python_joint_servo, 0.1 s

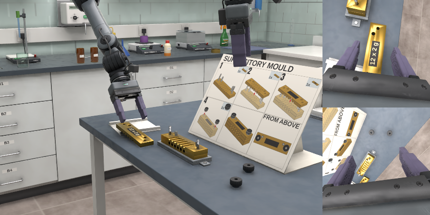R joints 7 99 -37 124 -53 -12 -16, 315 -468 316, 14 -1 -99, -74 -67 -10, 94. L joints 42 27 -114 92 -8 -16 -142, 237 -39 76, 1 -63 -78, -100 -1 -1, 68. Torso joints 722. Base. Camera -338 -1195 438, 49 83 -25, 86 -51 0
right.servo_j([0.130, 1.736, -0.654, 2.158, -0.918, -0.211, -0.272])
right.gripper.move(0.094)
left.servo_j([0.737, 0.471, -1.989, 1.614, -0.140, -0.281, -2.478])
left.gripper.move(0.068)
torso.move(0.722)
base.move(0.000, 0.000, 0.000)

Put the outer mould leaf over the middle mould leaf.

right.servo_j([0.130, 1.736, -0.655, 2.158, -0.916, -0.210, -0.272])
left.servo_j([0.702, 0.404, -1.994, 1.497, -0.140, -0.263, -2.479])
